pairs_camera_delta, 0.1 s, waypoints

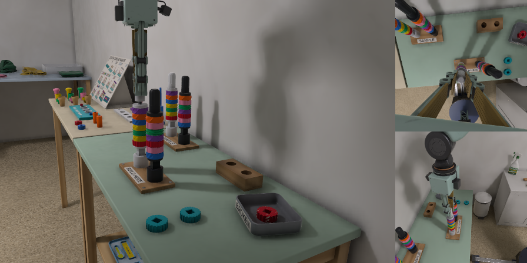R -159 -126 890, -3 96 27, 28 27 -92, 25. Camera 377, 3 -96 -27

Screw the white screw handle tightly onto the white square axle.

position x=+0 y=+2 z=+1 rotation rx=-0.7 ry=+20.1 rz=+5.7 grip=-25
